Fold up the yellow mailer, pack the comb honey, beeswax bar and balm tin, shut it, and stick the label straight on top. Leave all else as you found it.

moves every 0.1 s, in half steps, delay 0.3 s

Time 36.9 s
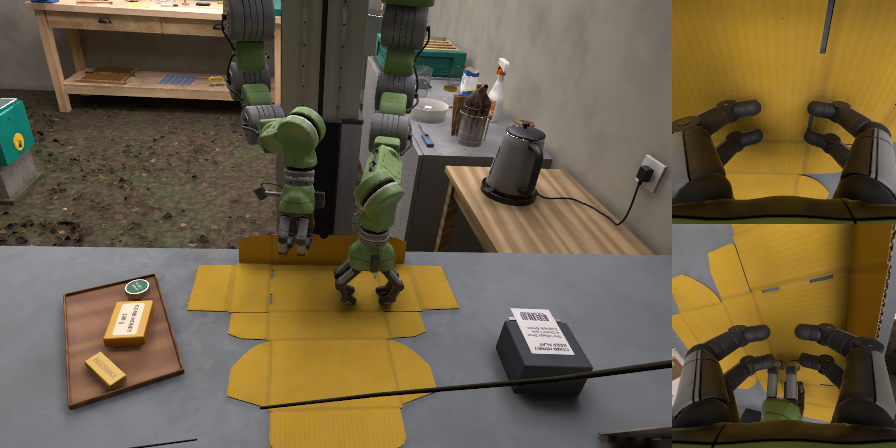C533 R490646449500596471511528595023t518479631i518519631m482524631r482482630e462609533 L528669442500600493600501508045t519530630i518470630m482469631r482531631e540606521

R468512472512536495500t500499500i500501500m500499500r500499500
R468514474512536495500t500500501m500499501 Lt500507506
R470512474513534493500m500500501
R468512474512534495500 Li500484507
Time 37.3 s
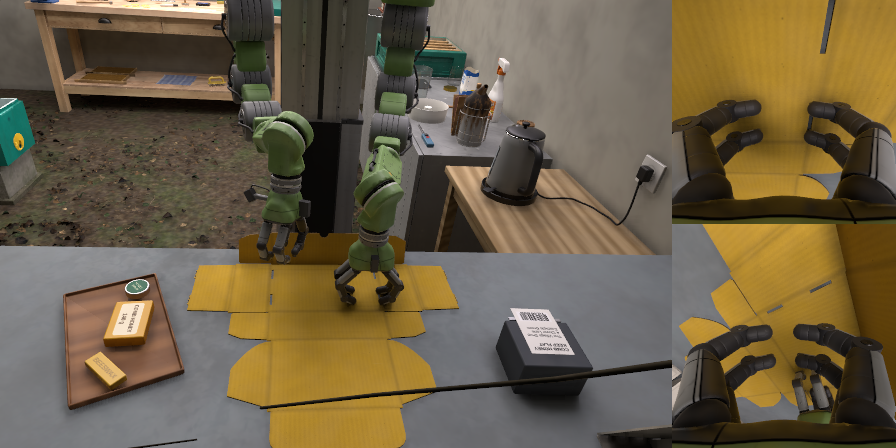C533 R482647444498598483540517590018t518482630i518517630m482519630r482483630e461604525 L528669442500600493600501508045t518531630i518470630m482469631r482531631e540606521

R468512474512536495500
R470514474512536495500t500500499
R472518476510534495500 Lt500508506
R474522476510534495500 Li500484507
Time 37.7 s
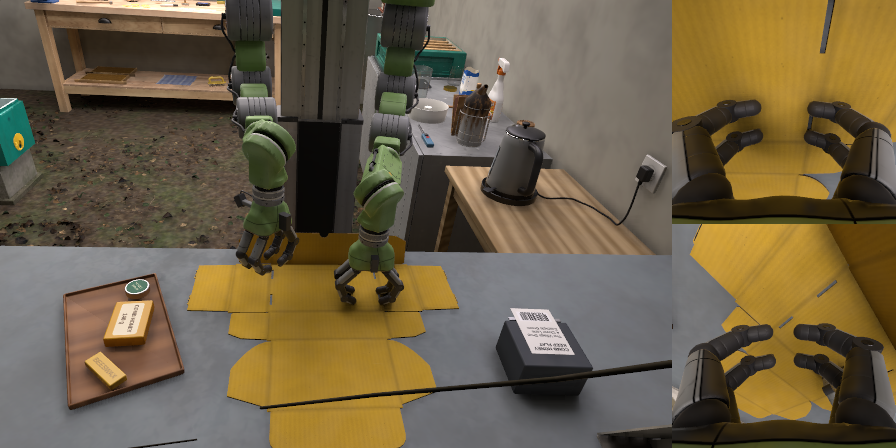C533 R476649440499600491560508580019t518482631i518518630m482518631r482483630e460600517 L528669442500600493600501507045t518530630i518469630m482469631r482531631e540606521

R480526478512534495500 Li500483507
R482530479512534495500
R482532479510536495500
R480530478510536495500
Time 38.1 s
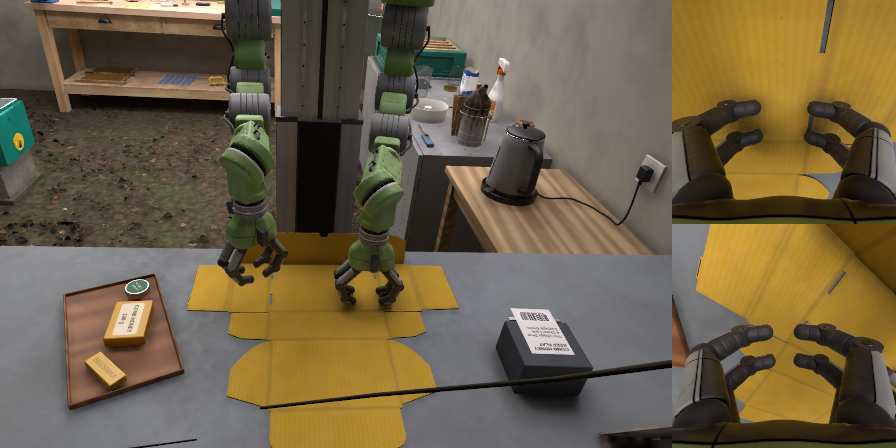C533 R469652436501600500578499562019t518482630i518518630m482518631r482482630e457595510 L528669442500600493600501507045t518530630i518469630m482469631r482531631e540606521

R482530479513534493500
R482532479513534493500 Lt500509506i500482507
R483532481510534495500e482496467 Le501516512
R485530483508528497500
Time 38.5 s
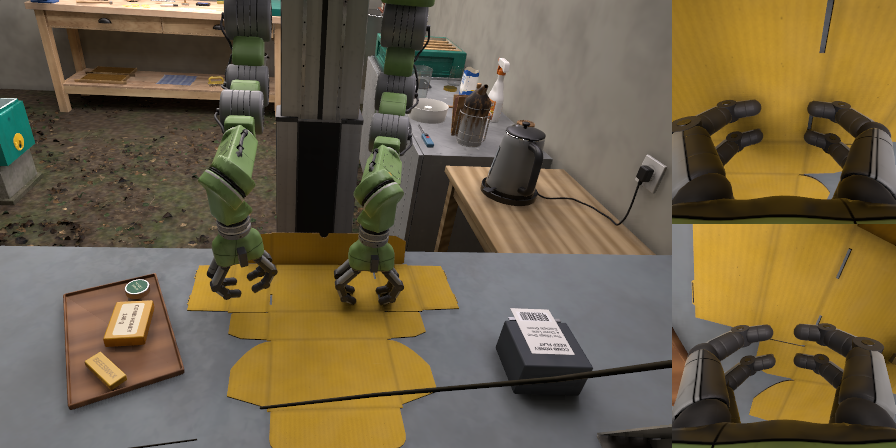C533 R465659431507599509593490536020t518482630i518518630m482518631r482482630e454591502 L528669442500600493600501507045t519530630i518469630m482469631r482531631e540606521

R489530487506522496500
R495526490
R500524494500504500500 Li500481507
R506516494500502500500
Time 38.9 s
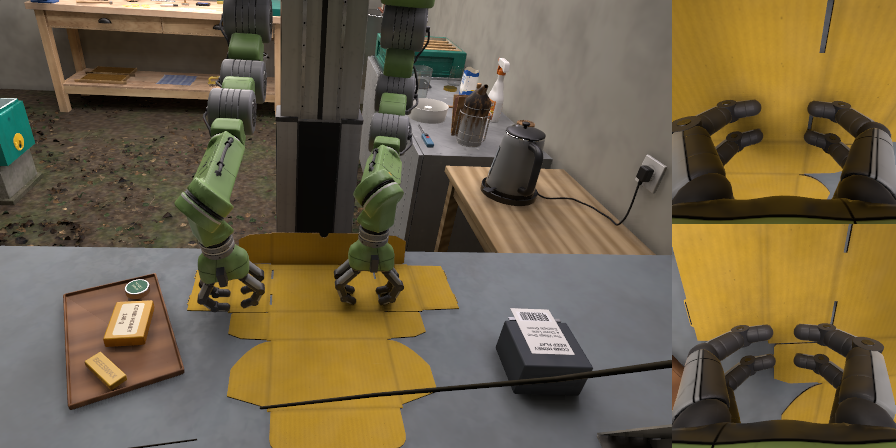C533 R461665428514598515598484512020t518482630i518518630m482518631r482482630e451588494 L528669442500600493600501507045t519531630i518469630m482469631r482531631e540606521

R512510497
R516506497
R516506499r500499501
R514506499 Lt499510506
